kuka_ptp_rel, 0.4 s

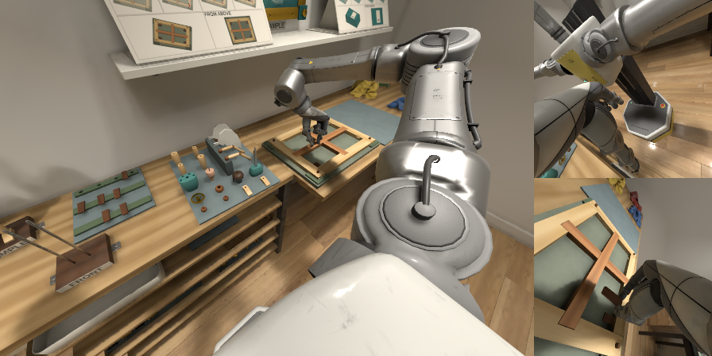R joints 85 91 -93 93 -101 108 -71, 456 -557 102, -33 6 -94, -16 -99 -1, 5, tips 16 37 134, 17 67 135, 7 48 68, -11 47 60. L joints 15 92 18 131 153 -105 -72, 306 361 219, 0 0 -100, 71 71 0, 104, tips 9 10 133, 25 -112 135, 6 -113 135, -11 -113 131. Torso joints 581. Base. Head -38 46. Camera 116 -51 501, 55 -43 -72, -62 -78 0

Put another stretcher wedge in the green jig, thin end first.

R: PTP_REL {A1 -2.20, A2 -10.17, A3 0.65, A4 -11.36, A5 -7.10, A6 -9.28, A7 -14.58}
R: GRIP(0.0)
L: PTP_REL {A1 -0.33, A2 0.05, A3 0.51, A4 0.17, A5 0.14, A6 0.06, A7 0.10}
